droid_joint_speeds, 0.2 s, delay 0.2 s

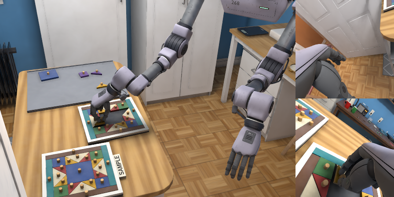R joints 27 7 54 -25 -56 57, 604 -416 48, 2 -1 -100, 66 -75 2, 6, tips 14 36 125, 21 57 126, 5 56 125, -11 40 62, -27 38 55. L joints 19 -12 81 -12 -64 2, 594 186 104, 0 0 -100, -100 0 0, 96, tips 15 12 123, 26 -105 124, 5 -106 125, -16 -106 122, -40 -102 103. Torso joints 716. Base. Camera 1418 331 894, -70 -44 -56, -54 84 1

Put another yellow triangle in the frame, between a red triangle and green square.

[0.02, -0.01, -0.13, -0.04, 0.09, 0.06, 1.00, 0.000, 0.000, 0.000, 0.000, 0.000, 0.000, 0.000, 0.000, 0.000, 0.000, 0.000, 0.000, 0.000, 0.000, 0.000, 0.00, 0.00, 0.00, 0.00, 0.00, 0.00, 0.00, 0.000, 0.000, 0.000, 0.000, 0.000, 0.000, 0.000, 0.000, 0.000, 0.000, 0.000, 0.000, 0.000, 0.000, 0.000, 0.000, 0.000, 0.000, 0.00]
